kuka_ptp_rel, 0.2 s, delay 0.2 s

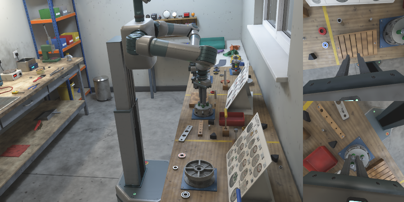R joints 84 16 -119 114 -109 65 -119, 448 -30 113, 0 0 -100, -69 73 0, 19. L joints 73 53 -110 136 58 -75 89, 378 244 129, 0 0 -100, 1 -100 0, 29. Torso joints 917. Base. Camera 543 -1889 953, -22 89 -40, 98 20 -10

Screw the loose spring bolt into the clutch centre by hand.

R: PTP_REL {A1 -0.05, A2 0.04, A3 0.09, A4 -0.06, A5 0.10, A6 0.02, A7 -1.12}
